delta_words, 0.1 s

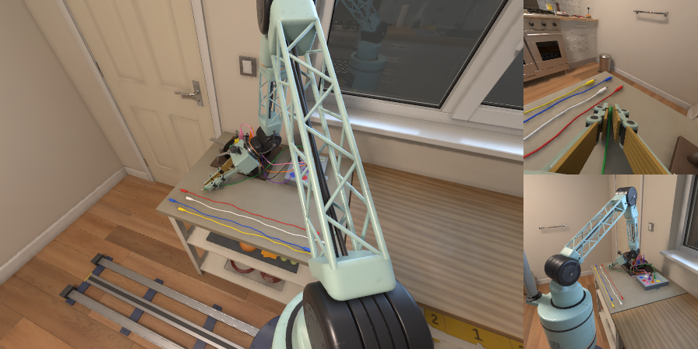R -232 726 665, -77 58 -25, -30 1 95, 10. Base. Camera 1560, 0 71 71, 100 0 0

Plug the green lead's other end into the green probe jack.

R right 2 up 41 away 7 tipnear 2 tipright 7 close 10 B500500500
